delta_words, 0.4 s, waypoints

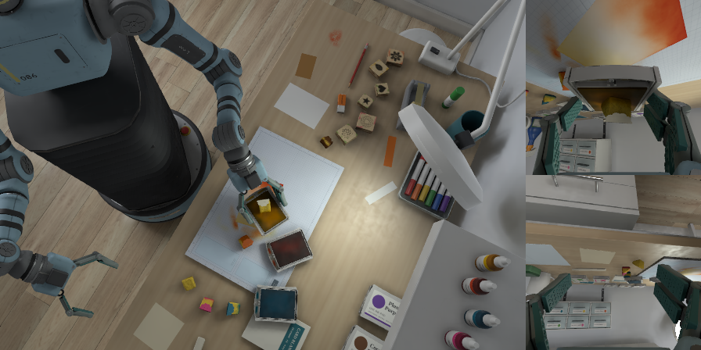R -389 987 3, 72 64 -27, 35 0 94, 112. L 7 1005 205, 37 71 -60, 85 0 53, 88. Camera 1087, 0 96 28, 100 0 0

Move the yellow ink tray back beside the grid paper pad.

R right 0 tipaway 0 close 1 L right 124 down 3 away 106 ccw 26 close 11
